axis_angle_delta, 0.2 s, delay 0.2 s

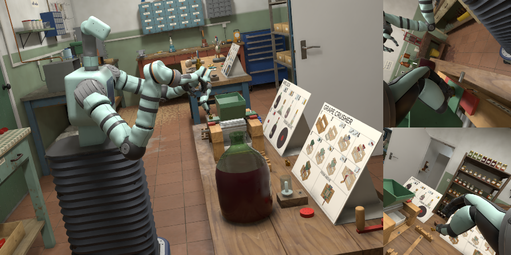R 485 -328 1122, 32 40 -86, 92 8 38, 25, tips 13 20 104, 20 58 105, 5 59 105. L 538 35 941, 24 -9 -97, 35 94 0, 0, tips 18 -37 68, 15 -38 104, 5 -37 62. Base. Camera 416 -1802 1409, 1 96 -27, 99 -6 -15

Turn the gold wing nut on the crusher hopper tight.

right gripper: 2.5; thumb: 0.0 -0.1 0.0
left position: 1.0 -0.2 -0.1; rotation: 0.22 -0.87 0.45 0.1; thumb: 0.0 0.0 0.0; index: 0.0 0.1 0.0; middle: 0.0 0.0 0.0
base: 0.0 0.0 0.0
